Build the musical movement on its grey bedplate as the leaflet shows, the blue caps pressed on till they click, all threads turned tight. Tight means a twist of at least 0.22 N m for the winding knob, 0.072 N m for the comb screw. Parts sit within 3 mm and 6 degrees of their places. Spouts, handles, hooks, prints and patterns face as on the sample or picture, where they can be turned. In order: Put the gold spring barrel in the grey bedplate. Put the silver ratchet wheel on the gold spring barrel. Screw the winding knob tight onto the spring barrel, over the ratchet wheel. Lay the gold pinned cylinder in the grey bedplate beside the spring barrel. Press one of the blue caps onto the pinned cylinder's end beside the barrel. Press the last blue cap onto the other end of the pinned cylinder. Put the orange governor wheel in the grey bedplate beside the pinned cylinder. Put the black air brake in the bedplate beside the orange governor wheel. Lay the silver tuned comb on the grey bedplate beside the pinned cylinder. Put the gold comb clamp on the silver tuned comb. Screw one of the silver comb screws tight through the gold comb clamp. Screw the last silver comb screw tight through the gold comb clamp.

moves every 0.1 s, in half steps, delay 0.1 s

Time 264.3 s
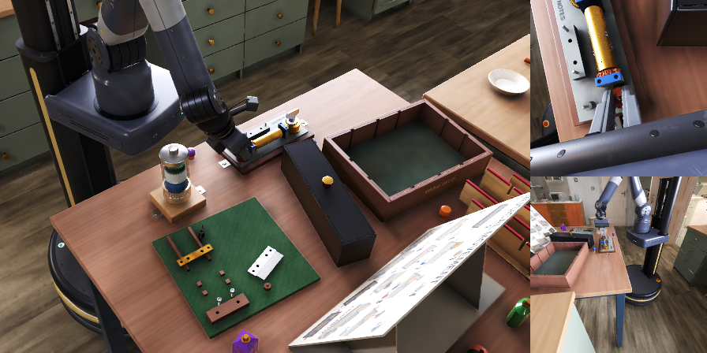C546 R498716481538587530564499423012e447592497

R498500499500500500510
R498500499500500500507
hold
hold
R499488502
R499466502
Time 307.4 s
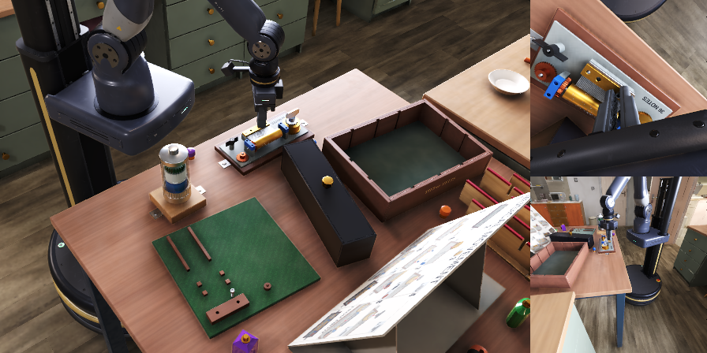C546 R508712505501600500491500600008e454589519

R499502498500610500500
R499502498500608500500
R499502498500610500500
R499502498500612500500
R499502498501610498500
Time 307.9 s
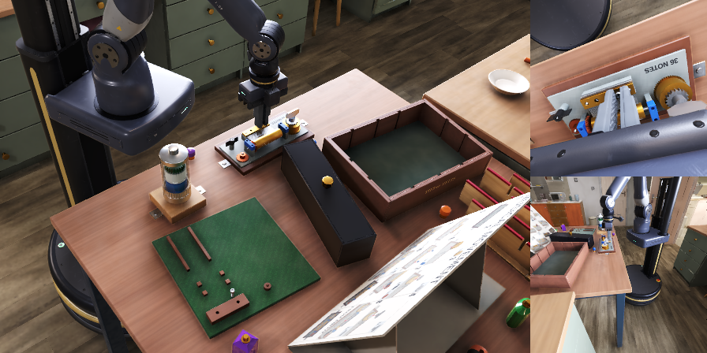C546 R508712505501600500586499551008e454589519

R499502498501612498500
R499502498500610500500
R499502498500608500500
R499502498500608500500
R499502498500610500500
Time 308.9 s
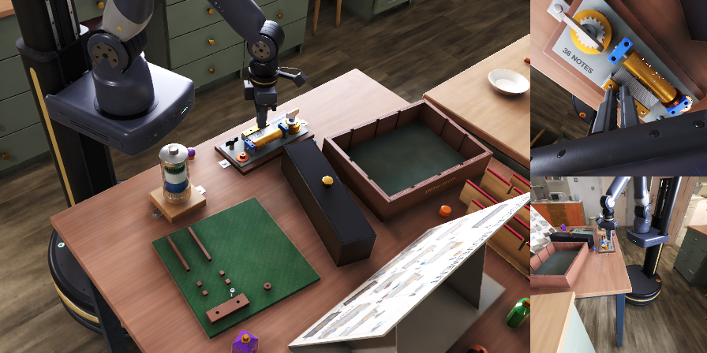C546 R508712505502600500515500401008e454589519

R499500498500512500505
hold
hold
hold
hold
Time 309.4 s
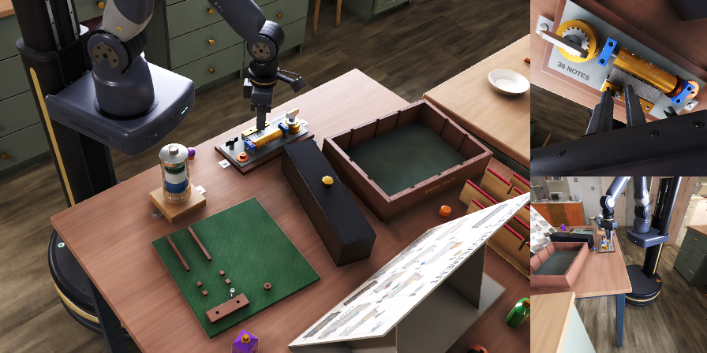C546 R508712504502600500491500400016e454589519

hold
R498498499500488500500
R498496499500470500500
R500498500500438500500
R500498500500408500500
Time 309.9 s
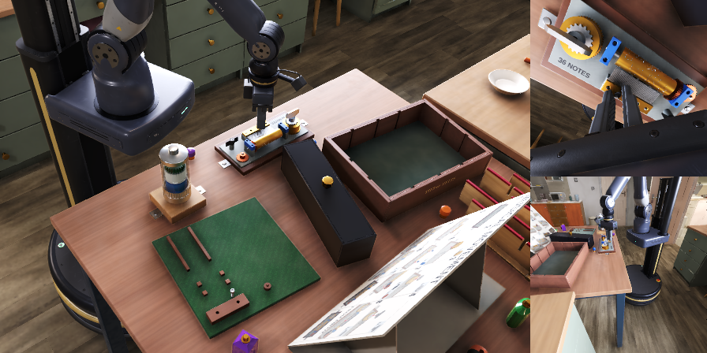C546 R508712504501600500502500400013e454589519

R498500499500394500500
R498500499500394500500
R498500499500392500500
R498498499500392500500
R498498499500392500500
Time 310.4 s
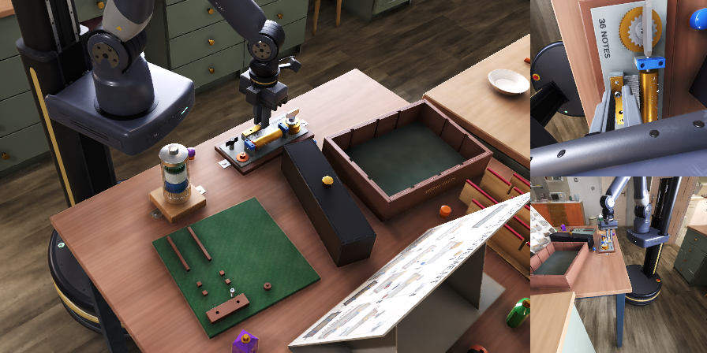C546 R508712505501600500582499443013e454589519

R498500499500392500500
R500500500500390500500
R500500500500392500500
R498498499500392500500
R498498499500392500500
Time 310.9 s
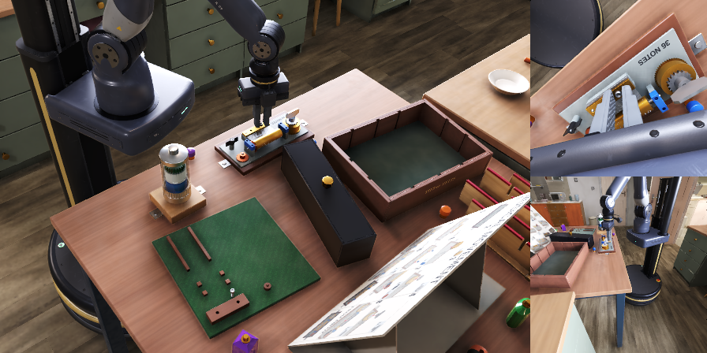C546 R508712505501600499595499532013e454589519

R498500499500392500500
R498500499500392500500
R498500499500392500500
R501498498500392500500
R501498498500390500500
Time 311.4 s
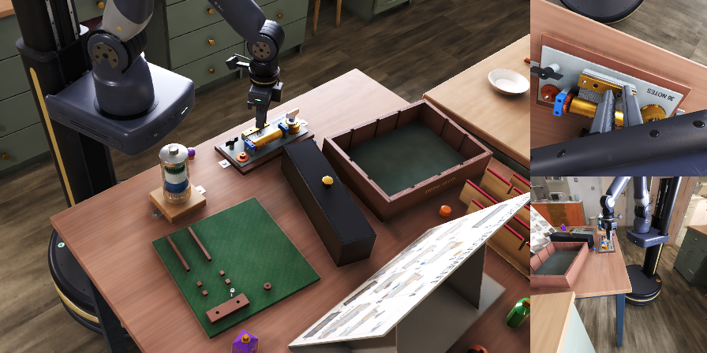C546 R508712505501600500513500599013e454589519

R498500499500390500500
R498500499500392500500
R498500499500392500500
R498498499500392500500
R498498499500392500500
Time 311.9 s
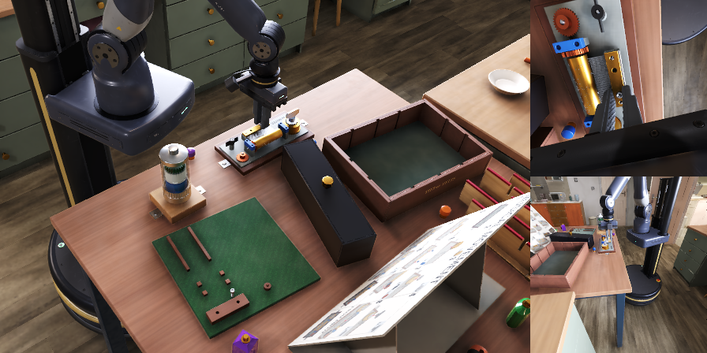C546 R508712504501600500421501562013e454589519

R498498499500390500500
R498500499500400500500
R500500500501438498500
hold
R498498499500498500500
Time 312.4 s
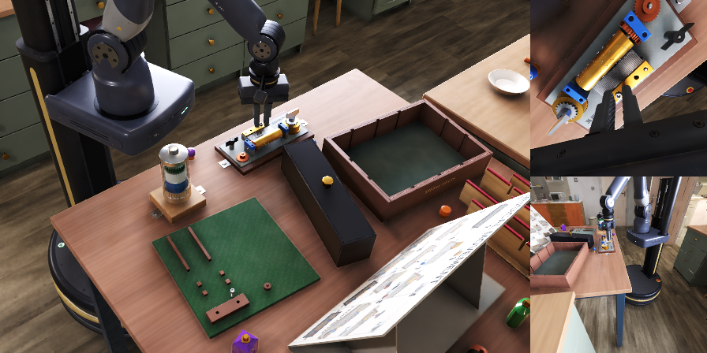C546 R508712505501600500402501479013e454589519

hold
R498500499500500500488
hold
hold
hold
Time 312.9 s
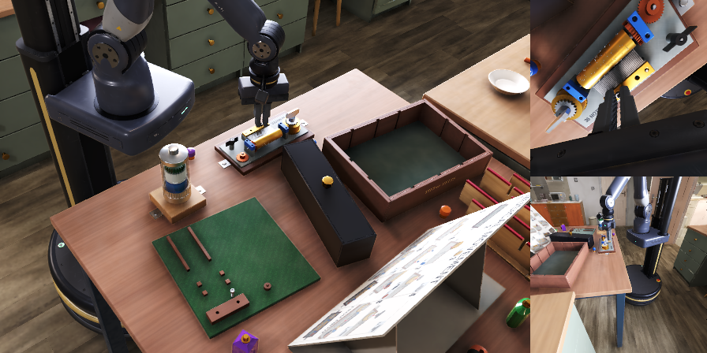C546 R508712505501600500403501477007e454589519

R498500499500508500500
R498500499500546500500
R498500499500588500500
R498500499500606500500
R498500499500610500500
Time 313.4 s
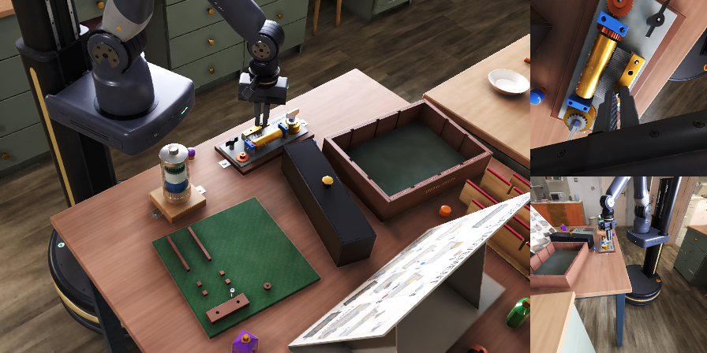C546 R508712505502600500402502522007e454589519

R498500499500608500500
R500500500500608500500
R500500500500610500500
R501500498500610500500
R501500498502610501500
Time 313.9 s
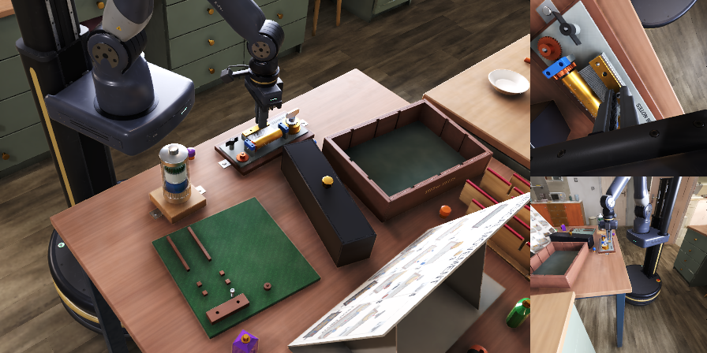C546 R508712505502600499468501595007e453589519

R501500498502610501500
R501500498500608500500
R501500498500610500500
R501500498500610500500
R499500498500608500500
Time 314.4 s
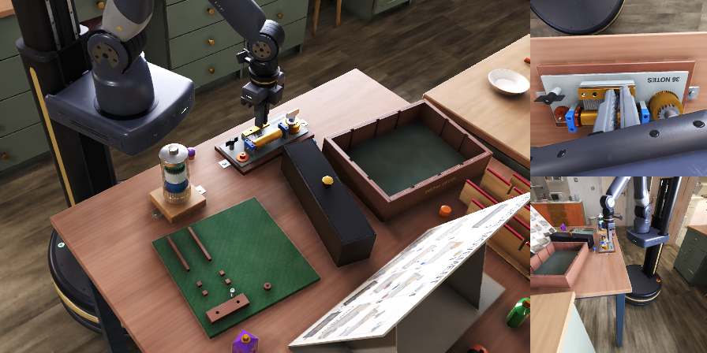C546 R508712505501600500565499576007e454589519

R499500498500610500500
R499500498500610500500
R499498498500612500500
R499498498500612500500
R499498498500610500500
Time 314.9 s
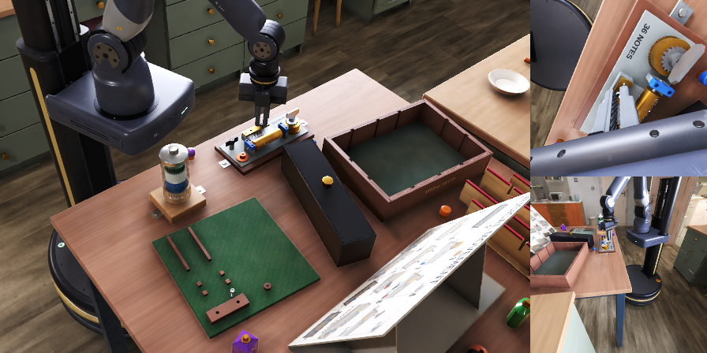C546 R508712505501600500598499482007e454589519

R499498498500610500500
R499498498500610500500
R499498498500608500500
R497498497500610500500
R497498497500604500500
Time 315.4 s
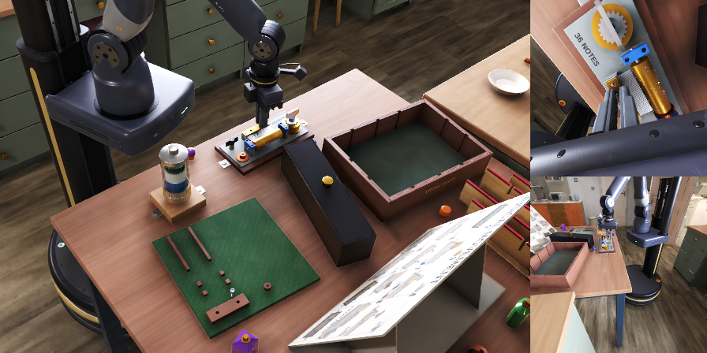C546 R508712505501600500534500406007e454589519

R497498497500570500500
R497498497500532500510
R497498497500510500505
hold
hold
